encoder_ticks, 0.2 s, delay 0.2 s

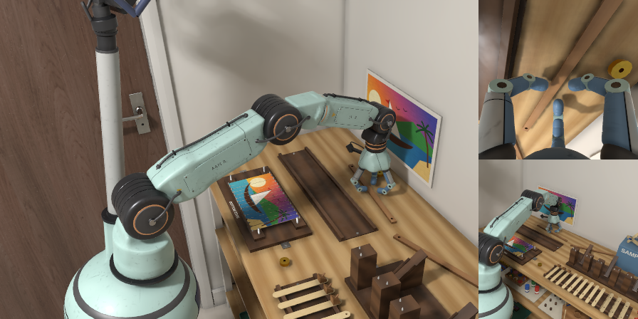R joints -12 58 46 -2 66 17, 640 140 791, 0 1 -100, 100 -8 0, 35, tips 0 -25 133, 22 13 133, -22 13 133. Torso joints 201. Base. Camera -3 -901 1691, 19 82 -54, 95 -28 -10
1915,2707,2571,2026,2800,2241,35,0,-25,133,22,13,133,-22,13,133,201,0,0,2048

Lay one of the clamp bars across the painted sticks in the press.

1915,2720,2570,2026,2787,2241,35,0,-25,133,22,12,132,-22,13,133,201,0,0,2048
